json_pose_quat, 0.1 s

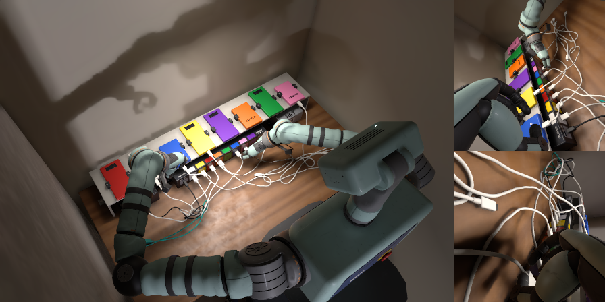R 503 -96 829, 47 0 -88, 0 100 0, 8, tips 16 26 90, 15 55 92, 5 37 56. L 473 228 1042, 9 2 -100, -26 97 0, 9, tips 15 -24 90, 14 -55 92, 5 -36 62. Base. Camera -86 446 2074, 44 -32 -84, -56 -83 2
{"right": {"position": [0.503, -0.096, 0.829], "rotation": [0.245, 0.002, 0.970, -0.001], "gripper": 0.008, "thumb": [0.016, 0.026, 0.090], "index": [0.015, 0.055, 0.092], "middle": [0.005, 0.037, 0.056]}, "left": {"position": [0.473, 0.228, 1.042], "rotation": [0.044, -0.129, 0.991, 0.004], "gripper": 0.009, "thumb": [0.015, -0.024, 0.090], "index": [0.014, -0.055, 0.092], "middle": [0.005, -0.036, 0.062]}, "base": [0.000, 0.000, 0.000]}

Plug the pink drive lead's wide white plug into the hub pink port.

{"right": {"position": [0.503, -0.096, 0.827], "rotation": [0.245, 0.001, 0.970, -0.001], "gripper": 0.003, "thumb": [0.014, 0.030, 0.090], "index": [0.015, 0.050, 0.092], "middle": [0.005, 0.037, 0.062]}, "left": {"thumb": [0.015, -0.023, 0.091], "middle": [0.005, -0.036, 0.063]}}
